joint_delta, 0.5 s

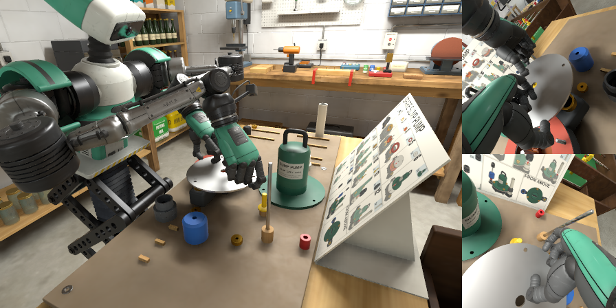R joints 95 36 -75 100 64 -98 85, 549 -101 936, -20 14 -97, 88 -41 -24, 28, tips 16 19 106, 15 81 108, 6 43 74, -10 40 66, -21 39 60. L joints 105 32 -92 129 47 -77 77, 434 -44 931, 16 -3 -99, -89 43 -16, 26, tips 20 -18 108, 17 -75 107, 6 -43 74, -10 -40 66, -22 -39 60. Torso joints 190. Base. Camera 751 -583 1254, -38 82 -43, 91 41 -3

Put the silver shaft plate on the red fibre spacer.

R503466488470501524472485t500501500i505472489m500500500r500500499l500500500 L501497497470493487509485t497489492i500500500m500500500r499500500l500500500 B500500500
